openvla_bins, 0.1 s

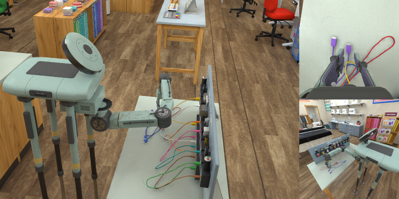R 82 53 2243, -7 78 63, 97 -8 21, 29. Base. Camera 1259, 3 -86 -52

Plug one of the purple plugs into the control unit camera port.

127 132 130 126 129 128 61 128 128 128
